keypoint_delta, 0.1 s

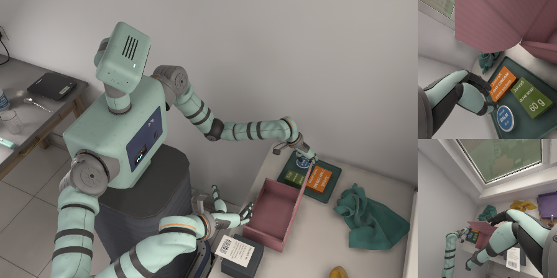R 36 764 485, 16 31 94, 86 42 -29, 81, tips 13 -10 103, 18 89 104, 3 90 105. L 347 1154 894, 12 97 21, -88 0 47, 26, tips 13 -22 105, 18 -64 106, 4 -58 106. Base. Camera 1251, -2 75 66, 100 3 0

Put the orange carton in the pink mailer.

R500500500500500500500500500 L510506496471500517531500484t500522500i500486500m500481500 B500500500
